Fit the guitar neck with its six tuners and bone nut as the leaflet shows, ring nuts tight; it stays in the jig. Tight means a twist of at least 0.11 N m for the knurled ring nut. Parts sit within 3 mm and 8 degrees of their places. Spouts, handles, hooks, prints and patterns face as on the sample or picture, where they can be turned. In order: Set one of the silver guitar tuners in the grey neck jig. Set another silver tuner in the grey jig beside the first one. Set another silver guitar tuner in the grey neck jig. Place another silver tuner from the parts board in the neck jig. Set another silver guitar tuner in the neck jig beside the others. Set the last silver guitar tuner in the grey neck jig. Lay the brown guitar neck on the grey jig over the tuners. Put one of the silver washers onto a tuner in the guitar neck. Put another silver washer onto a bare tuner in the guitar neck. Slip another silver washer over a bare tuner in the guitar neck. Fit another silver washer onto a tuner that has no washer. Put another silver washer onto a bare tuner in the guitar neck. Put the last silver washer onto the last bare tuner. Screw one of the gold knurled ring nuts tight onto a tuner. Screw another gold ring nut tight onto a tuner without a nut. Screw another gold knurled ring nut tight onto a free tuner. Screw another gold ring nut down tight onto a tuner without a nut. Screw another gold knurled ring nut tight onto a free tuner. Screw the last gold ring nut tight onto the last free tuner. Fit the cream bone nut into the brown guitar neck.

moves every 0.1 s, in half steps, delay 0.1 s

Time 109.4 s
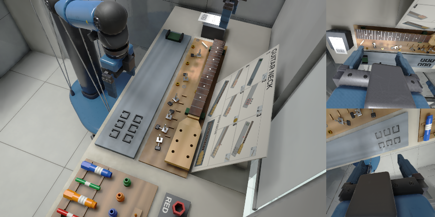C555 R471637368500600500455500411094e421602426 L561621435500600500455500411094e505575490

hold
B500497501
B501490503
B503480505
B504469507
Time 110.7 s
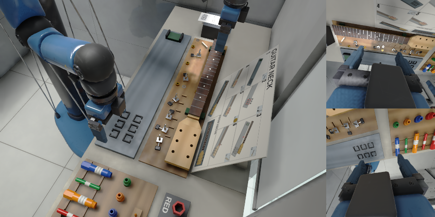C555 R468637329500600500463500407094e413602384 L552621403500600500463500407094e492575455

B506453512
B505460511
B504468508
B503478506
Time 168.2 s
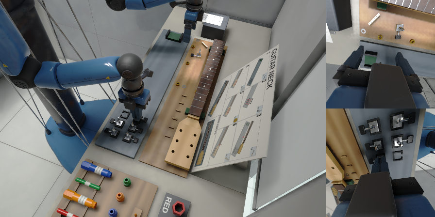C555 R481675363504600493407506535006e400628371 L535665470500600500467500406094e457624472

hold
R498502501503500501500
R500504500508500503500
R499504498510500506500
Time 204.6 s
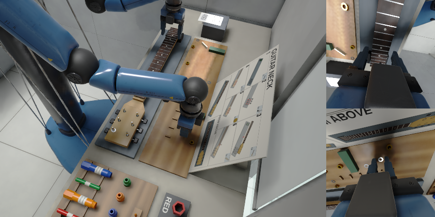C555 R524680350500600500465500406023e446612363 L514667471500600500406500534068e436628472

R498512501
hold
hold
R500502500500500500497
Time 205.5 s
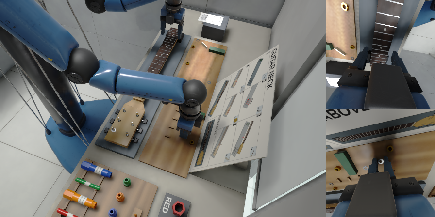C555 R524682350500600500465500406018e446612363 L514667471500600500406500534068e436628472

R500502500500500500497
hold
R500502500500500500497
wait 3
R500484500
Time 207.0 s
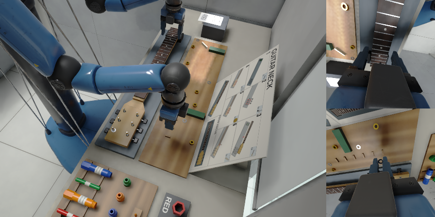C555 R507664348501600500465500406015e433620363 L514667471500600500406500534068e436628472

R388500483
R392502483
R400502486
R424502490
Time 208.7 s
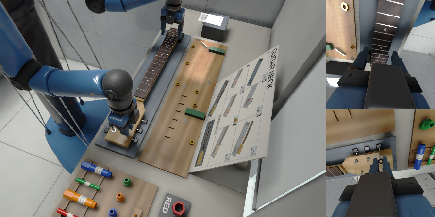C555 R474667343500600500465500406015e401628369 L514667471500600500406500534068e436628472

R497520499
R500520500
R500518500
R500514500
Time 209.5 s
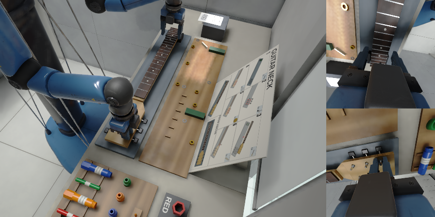C555 R474674343500600500465500406015e399628369 L514667471500600500406500534068e436628472

R500500500500500500508
hold
hold
hold
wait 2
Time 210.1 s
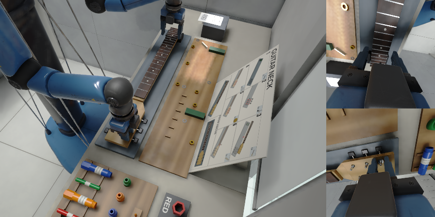C555 R474674343500600500465500406023e399628369 L514667471500600500406500534068e436628472

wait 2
R500484500
R503468501
R517464507
R536472516
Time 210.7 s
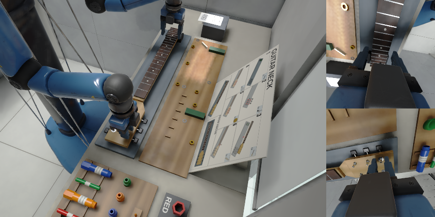C555 R474669343500600500465500406023e400628369 L514667471500600500406500534068e436628472

R566484526
R590494535 L500500500
R600498539
R604500541
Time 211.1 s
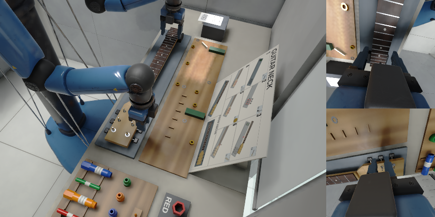C555 R490666350500600500465500406023e412626367 L514667471500600500406500534068e436628472

R602500542
R599498541
R596500539
R588504536
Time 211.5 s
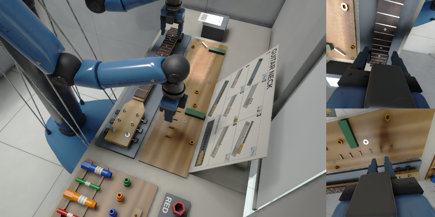C555 R513666359499600500465500406023e432620367 L514667471500600500406500534068e436628472

R562520524
R535538512
R513542505
R503534501
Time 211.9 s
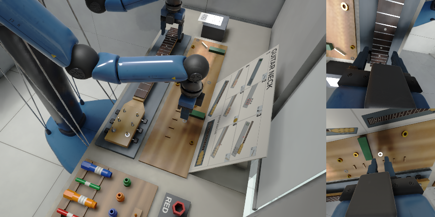C555 R525672364499600500465500406023e445613368 L514667471500600500406500534068e436628472

R499520498
hold
R500500500
hold
hold
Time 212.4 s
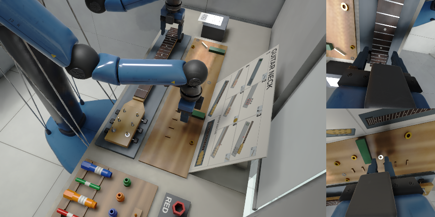C555 R525676364500600500465500406023e445613368 L514667471500600500406500534068e436628472

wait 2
R500514500
R500530500
R500530500
R500524500
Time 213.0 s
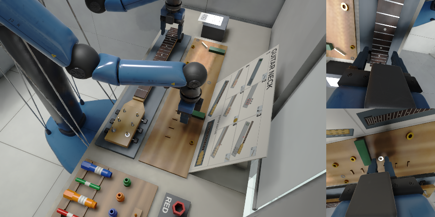C555 R525680364500600500465500406023e446613368 L514667471500600500406500534068e436628472

R500512500
hold
hold
R500502500500500500497
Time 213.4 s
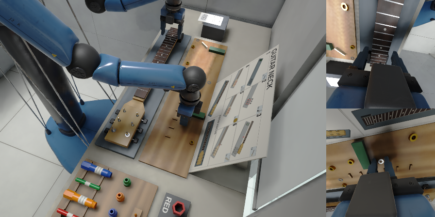C555 R525682364500600500465500406023e446613368 L514667471500600500406500534068e436628472

hold
hold
hold
R500502500500500500497
hold
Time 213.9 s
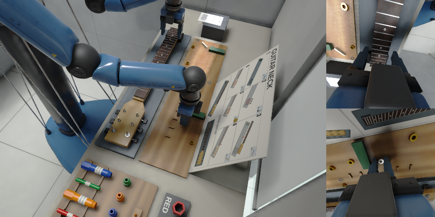C555 R525682364500600500465500406018e446612368 L514667471500600500406500534068e436628472

R498502501500500500497
hold
R500502500500500500497
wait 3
R499486498
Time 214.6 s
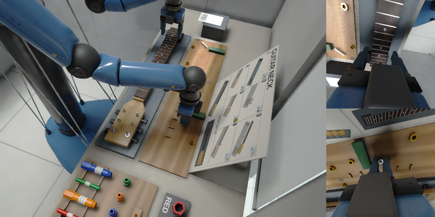C555 R525682364500600500465500406015e446612368 L514667471500600500406500534068e436628472

R499466498
R497446499
R488434499
R463438498
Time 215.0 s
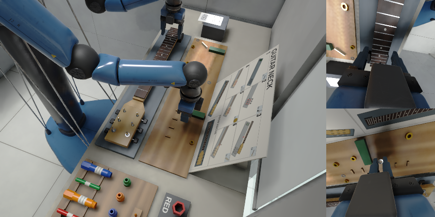C555 R525675364500600500465500406015e445613368 L514667471500600500406500534068e436628472

R436452495
R413470490501500502500
R399486488
R393496489
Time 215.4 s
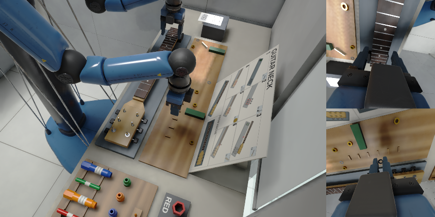C555 R512664362500600500465500406015e434620368 L514667471500600500406500534068e436628472

R390500488
R388500489
R390502488
R396502487
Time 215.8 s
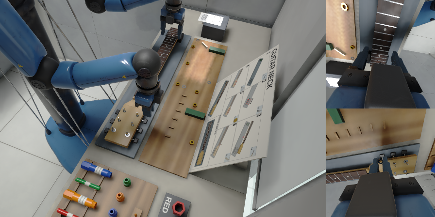C555 R489664360500600500465500406015e412627369 L514667471500600500406500534068e436628472

R404502490
R428500492
R455500495
R481500498
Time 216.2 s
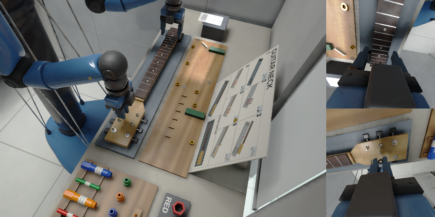C555 R468664358500600500465500406015e393628371 L514667471500600500406500534068e436628472

hold
hold
R500500500
hold
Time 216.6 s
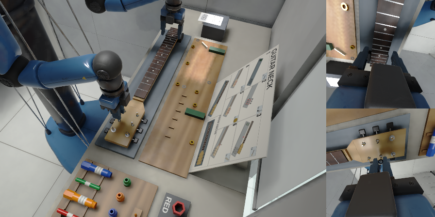C555 R466664357500600500465500406015e391628372 L514667471500600500406500534068e436628472

hold
hold
hold
R498508501
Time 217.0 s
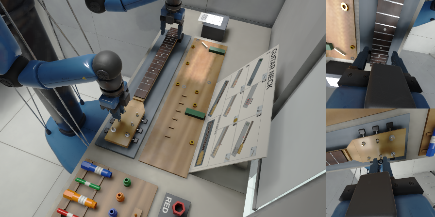C555 R466664357500600500465500406015e391628372 L514667471500600500406500534068e436628472

R494514501
R494516501
R496518502
R498520501
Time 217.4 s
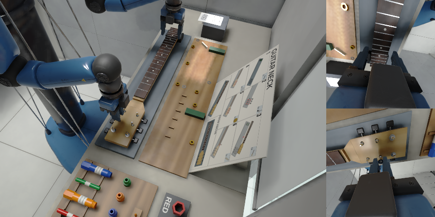C555 R465667357499600500465500406015e389628372 L514667471500600500406500534068e436628472

R500522500
R500520500
R500516500
R500514500
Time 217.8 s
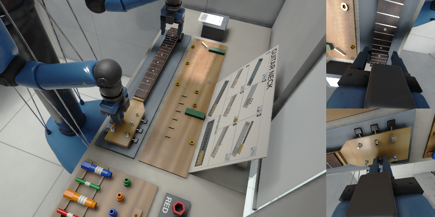C555 R465672357499600500465500406015e388628372 L514667471500600500406500534068e436628472

R500512500500500500497
R500506500
hold
hold
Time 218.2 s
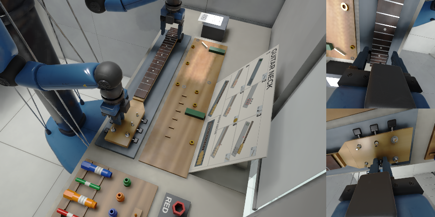C555 R465673357500600500465500406014e388628372 L514667471500600500406500534068e436628472

hold
hold
R498502501500500500510
R500502500500500500509
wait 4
